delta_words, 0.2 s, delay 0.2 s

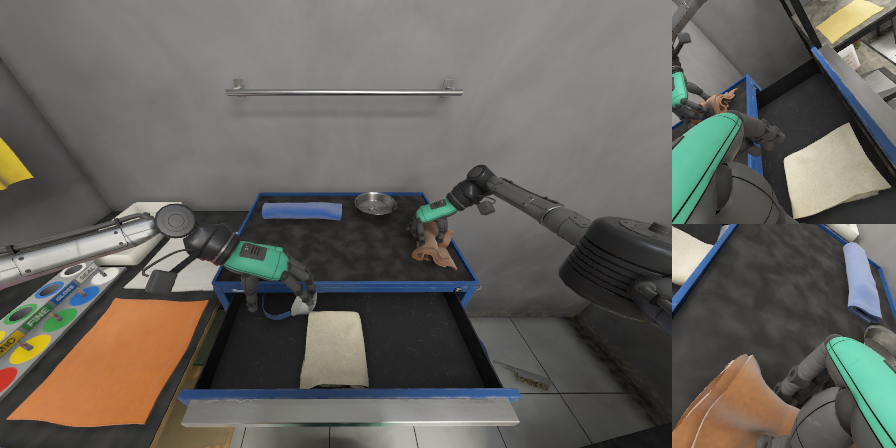R 260 447 494, 0 100 -8, -98 1 20, 25, tips 15 11 125, 21 51 126, 4 51 126, -13 49 123, -28 90 109. L -106 380 249, 15 99 -7, -99 14 -8, 95, tips 15 8 124, 21 -102 125, 4 -102 126, -13 -102 121, -28 -100 105. Base. Head 0 36. Camera 580, 0 61 79, 100 0 0

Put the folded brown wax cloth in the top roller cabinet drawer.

R right 2 down 5 near 1 tipaway 0 close 22t502535493i498483493m501492496r500499499l500499500 L right 1 away 1 tipaway 0 close 1t500500499i500501500m500499500l500499499 B500500500 E499500
